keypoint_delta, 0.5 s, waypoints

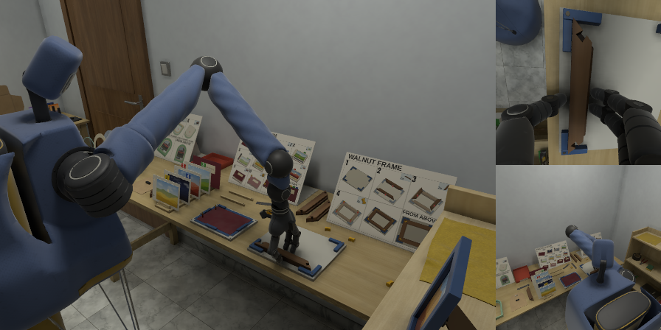R 95 836 1104, 7 99 9, 64 -11 76, 40, tips 0 -32 176, 15 31 178, -15 30 178. Base. Camera 874, -2 41 91, 100 4 0

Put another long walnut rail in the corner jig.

R511460526515499503482502497t500506500i500495500m500495500 B500500500
